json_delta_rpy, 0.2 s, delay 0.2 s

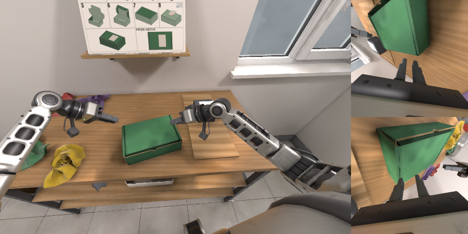R 474 -134 126, 47 61 -63, -33 79 51, 30. L 549 125 144, 15 -67 -73, 44 71 -55, 16. Base. Head -17 45. Camera 118 -24 531, 68 -21 -71, -29 -96 0

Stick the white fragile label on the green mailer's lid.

{"right": {"position": {"x": 0.8, "y": -48.0, "z": -2.3}, "rotation": {"roll": 9.1, "pitch": 1.1, "yaw": -17.8}}, "left": {"position": {"x": -20.2, "y": -7.9, "z": 2.6}, "rotation": {"roll": 5.5, "pitch": -5.2, "yaw": -12.7}}}
